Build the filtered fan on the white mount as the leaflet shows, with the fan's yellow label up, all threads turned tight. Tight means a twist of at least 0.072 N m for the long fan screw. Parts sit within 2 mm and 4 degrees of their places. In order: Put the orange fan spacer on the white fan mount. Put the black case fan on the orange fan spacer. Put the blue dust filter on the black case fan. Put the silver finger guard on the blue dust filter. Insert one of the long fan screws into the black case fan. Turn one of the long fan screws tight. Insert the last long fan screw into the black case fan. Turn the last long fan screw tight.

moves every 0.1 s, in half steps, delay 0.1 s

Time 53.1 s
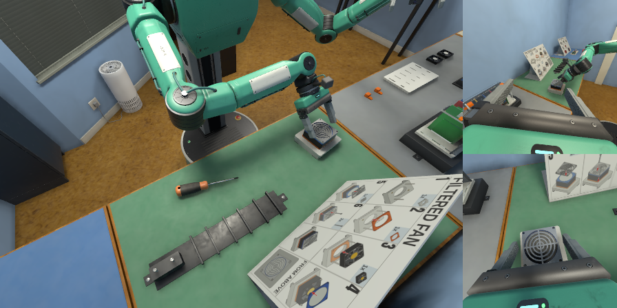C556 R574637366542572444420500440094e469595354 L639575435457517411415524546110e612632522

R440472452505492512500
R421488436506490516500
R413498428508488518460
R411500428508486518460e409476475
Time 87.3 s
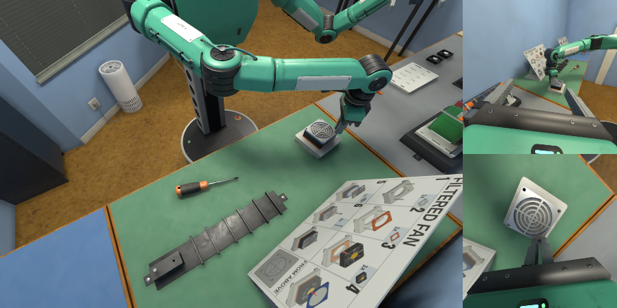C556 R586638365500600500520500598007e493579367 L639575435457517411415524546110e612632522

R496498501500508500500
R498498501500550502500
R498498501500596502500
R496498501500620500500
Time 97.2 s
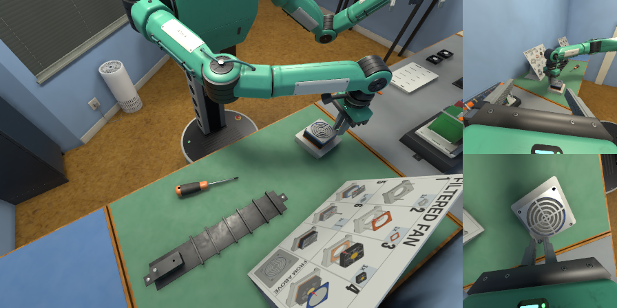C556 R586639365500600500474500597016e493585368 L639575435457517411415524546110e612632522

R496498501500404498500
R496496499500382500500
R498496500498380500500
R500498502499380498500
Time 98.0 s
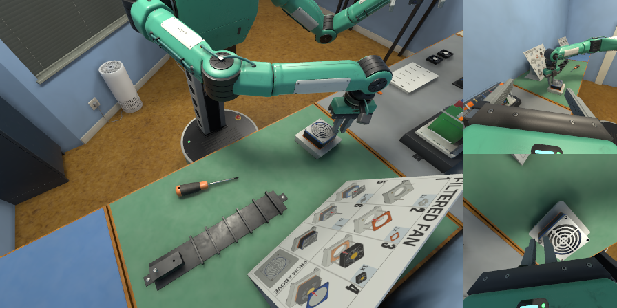C556 R586639365500600500401500490016e493583368 L639575435457517411415524546110e612632522

R498496500500380498500
R496496499499380498500
R496498501499380498500
R496498501500380498500
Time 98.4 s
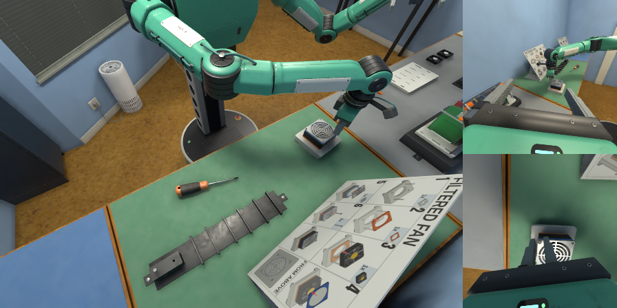C556 R586639365500600500443500418016e493581367 L639575435457517411415524546110e612632522

R498498501500380500500
R498498501500380500500
R498498501500380500500
R496498501500380498500
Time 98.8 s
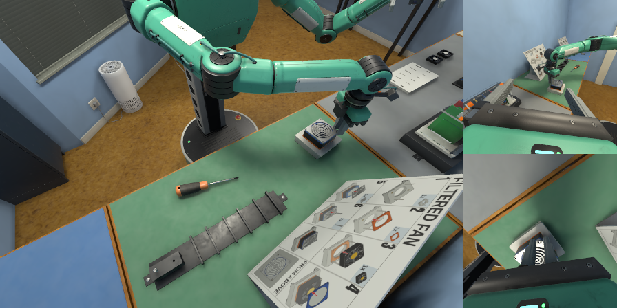C556 R586639365500600500526500403016e493580367 L639575435457517411415524546110e612632522

R496498501500380498500
R496498501500378498500
R498496501500378500500
R498496501498380500500
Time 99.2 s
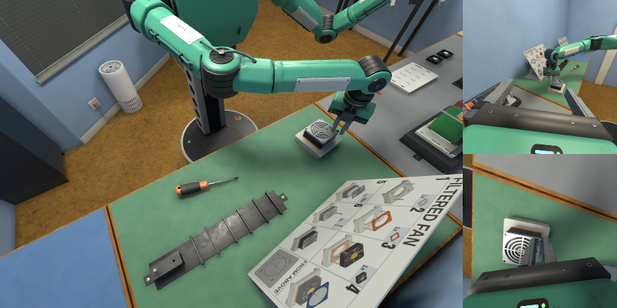C556 R586639365500600500590500457016e493580367 L639575435457517411415524546110e612632522

R498498501500380498500
R496498499500380498500
R496498499500390500484
R498498501498428500500
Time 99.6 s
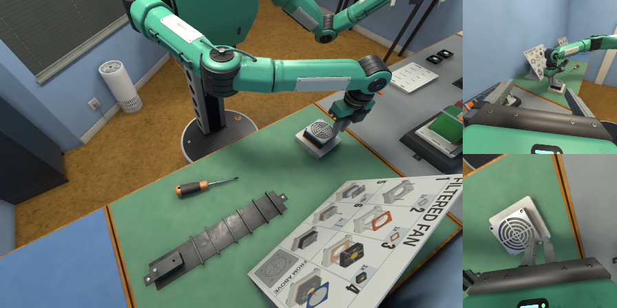C556 R586639365500600500591500541016e493579367 L639575435457517411415524546110e612632522

R498498501500472500500
R498498501
R498498501500508500500
R498498501500548500500
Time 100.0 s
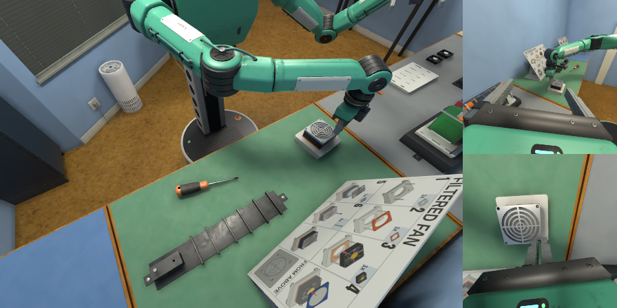C556 R586639365499600500574501568007e493579367 L639575435457517411415524546110e612632522

R498498501500592500500e503510505
R498498501500614500500
R498498501500618500500
R498498501500620500500
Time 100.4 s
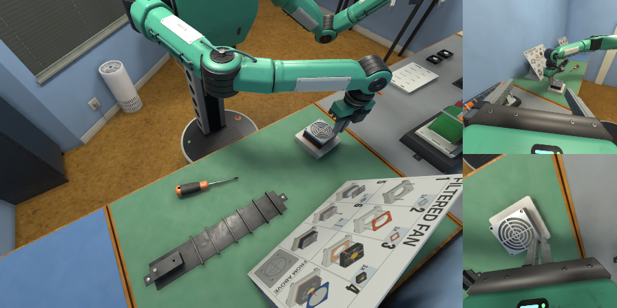C556 R586639365500600500598500520007e493580367 L639575435457517411415524546110e612632522

R498498501500622500500
R498498501500622500500
R498498501500620500500
R498498501500620500500
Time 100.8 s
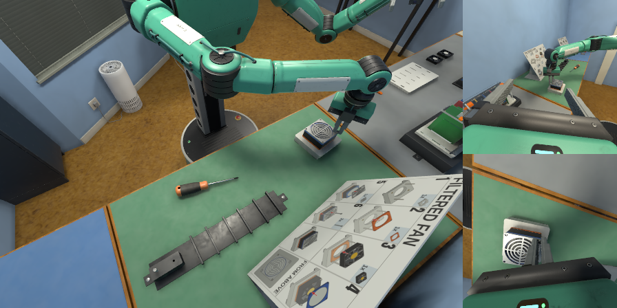C556 R586639365500600500579500438007e493580367 L639575435457517411415524546110e612632522

R498498501502620500500
R498498501502620500500
R498498501500620500500
R496498501500620502500
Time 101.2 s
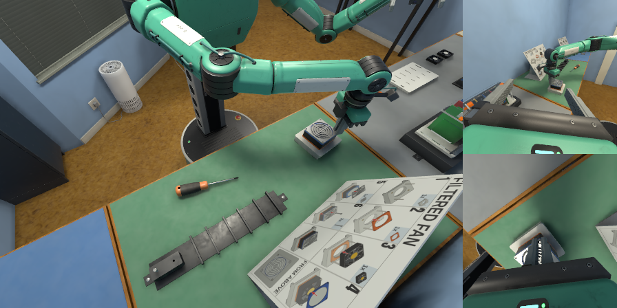C556 R586639365500600500504500400007e493581367 L639575435457517411415524546110e612632522

R496498501502622500500e505514505
R498498501502622500500
R498498501500620500500
R498498501500622502500
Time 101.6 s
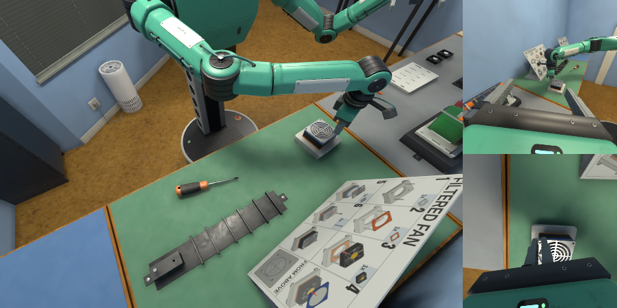C556 R586639365500600500427500432007e492582367 L639575435457517411415524546110e612632522

R498498501500622500500
R498498501500622500500
R498498501500620500500
R498498501500620500500
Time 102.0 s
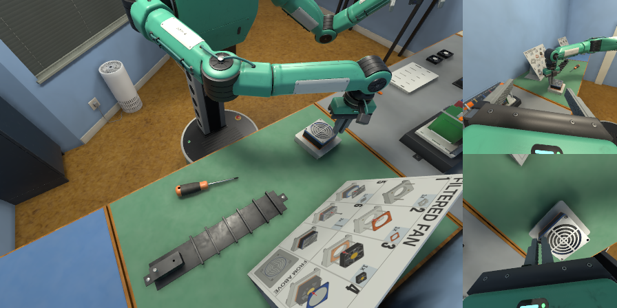C556 R586639365500600500401500512007e493583367 L639575435457517411415524546110e612632522

R498498501500620500500
R498498501500622500500
R496498501502612500500
R496498501502574500500
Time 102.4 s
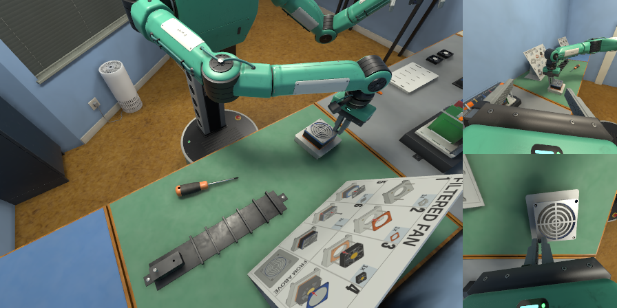C556 R586639365500600499444501583008e493584368 L639575435457517411415524546110e612632522

R496498501500530500516
R496498501500506500500
hold
hold
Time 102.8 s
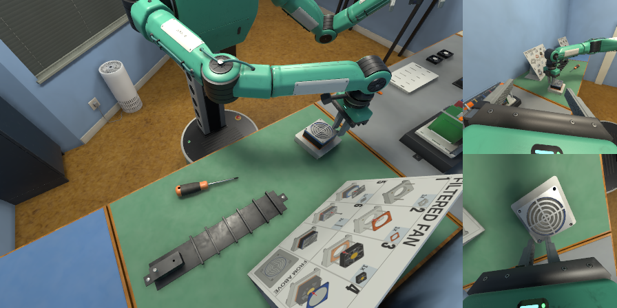C556 R586639365500600500474500597024e492585368 L639575435457517411415524546110e612632522

hold
hold
R498480501
R492466498500498500500
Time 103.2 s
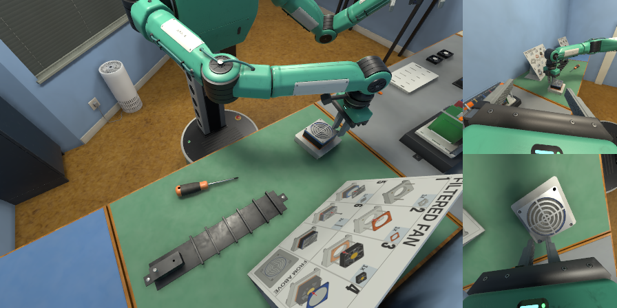C556 R586639365500600500474500597024e492585368 L639575435457517411415524546110e612632522

R471464482498490500500
R446474461500480500500
R423484445500466500500
R411494436500456500500
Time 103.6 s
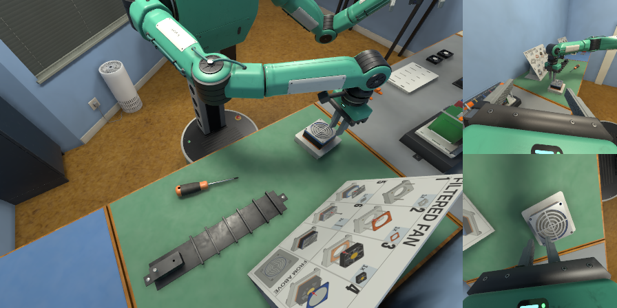C556 R579632360500600500465500594024e487582363 L639575435457517411415524546110e612632522

R409498435500452500500
R407498435500452500500
R409498435500452500500
R409500435500452500500
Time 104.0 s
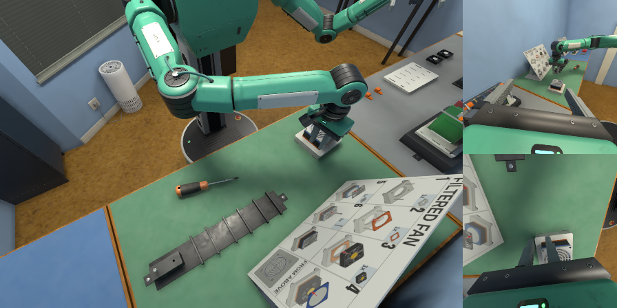C556 R560632346500600500435500576024e470582352 L639575435457517411415524546110e612632522

R407500435500450500500
R407500435500450500500
R409498435500452500500
R409498435500452500500
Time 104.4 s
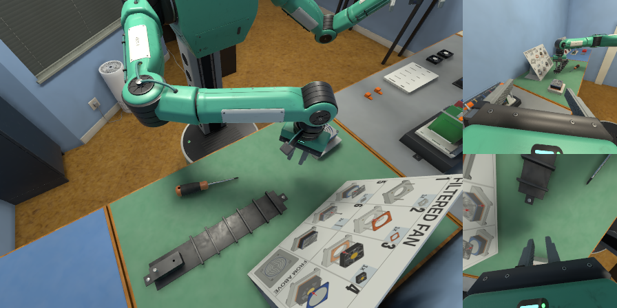C556 R542633332500600500413500549024e452582346 L639575435457517411415524546110e612632522

R409498435498452500500
R408500433498452500500
R408500433500450500500
R407500435500450502500
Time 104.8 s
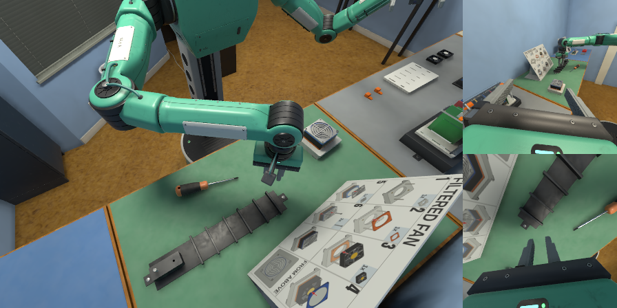C556 R523633318501600500401501516024e435581343 L639575435457517411415524546110e612632522

R409498435500452502500
R409498435500452500500
R407498435500450500500
R407500435498450500500
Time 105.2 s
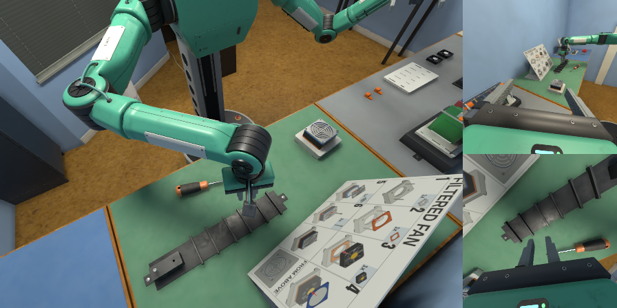C556 R505633304500600500402500481024e421580343 L639575435457517411415524546110e612632522

R409500435498450500500
R409500435500452500500
R409500435500452500500
R409498435500450500500
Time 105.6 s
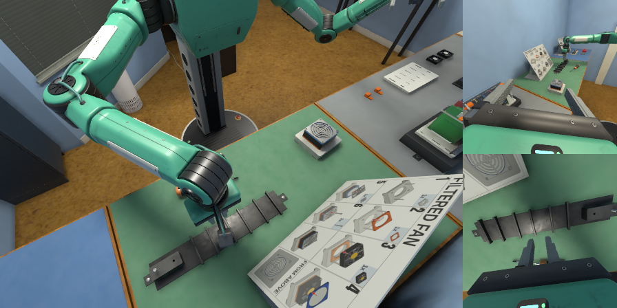C556 R486633290500600500415500448024e411579344 L639575435457517411415524546110e612632522

R409498435498450500500
R409500435498450500500
R409504435500450502500
R413508438500452502500
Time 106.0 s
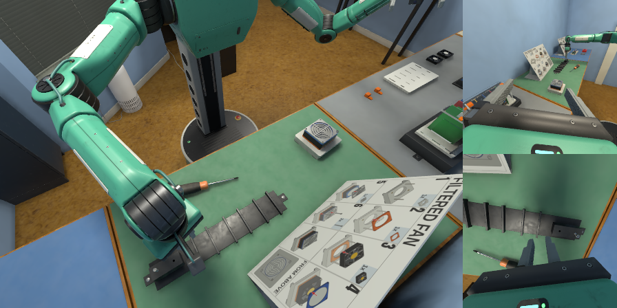C556 R467633276501600500438500421024e405579345 L639575435457517411415524546110e612632522

R423516445498452500500
R435524454498452500500
R454522470500460500500
R471516482500470500500
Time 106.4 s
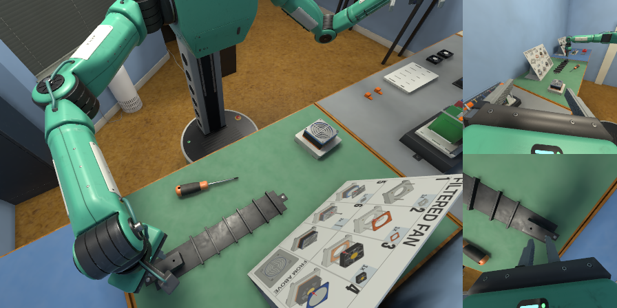C556 R452637265500600500468500405024e404579345 L639575435457518411415524546110e612632522

R485508492
hold
hold
hold
hold
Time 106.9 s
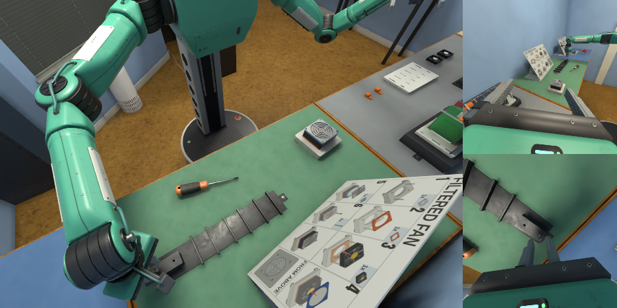C556 R450639263500600500477500403024e405580345 L639575435457517411415524546110e612632522

hold
R501498502500498500500
hold
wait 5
R499508504
